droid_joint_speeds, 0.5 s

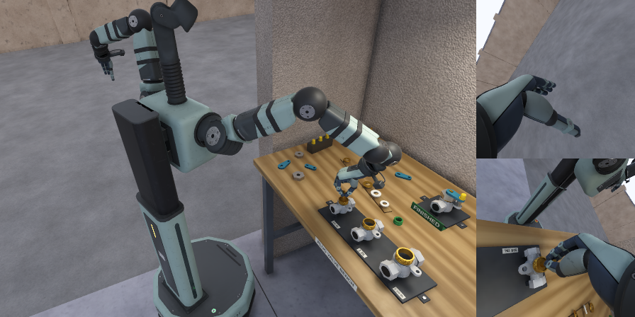R joints -33 133 135 77 -40 -83 -131, 303 -528 100, 0 0 -100, -32 95 0, 1, tips 15 33 104, 19 43 104, 5 49 106, -9 37 46. L joints 167 10 -115 111 -43 -23 -7, 74 629 303, 0 3 -100, -31 -95 -2, 81, tips 13 10 103, 18 -89 104, 3 -89 105, -11 -90 102. Torso joints 701. Base. Camera -441 -881 810, 52 62 -58, 73 -68 -7

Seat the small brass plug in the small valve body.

[0.01, 0.01, -0.01, 0.01, 0.00, 0.00, 0.00, 0.68, -0.003, -0.026, 0.001, 0.002, 0.032, 0.002, 0.000, 0.019, -0.002, 0.000, -0.002, 0.008, 0.00, 0.00, 0.00, 0.00, 0.00, 0.00, 0.00, 0.00, 0.000, 0.000, 0.000, 0.000, 0.000, 0.000, 0.000, 0.000, 0.000, 0.000, 0.000, 0.000, 0.000, 0.000, 0.000, 0.000]
